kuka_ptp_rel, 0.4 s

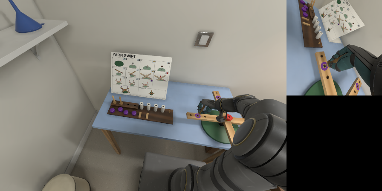R joints 8 3 -23 125 49 49 -100, 404 -85 145, 0 0 -100, 80 61 0, 0, tips 12 34 104, 17 49 105, 3 44 105. Torso joints 514. Base. Camera 15 171 682, 64 11 -76, 17 -99 0

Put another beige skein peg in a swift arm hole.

PTP_REL {A1 1.37, A2 4.43, A3 -0.35, A4 -0.56, A5 5.10, A6 2.01, A7 -4.70}
GRIP(0.0)
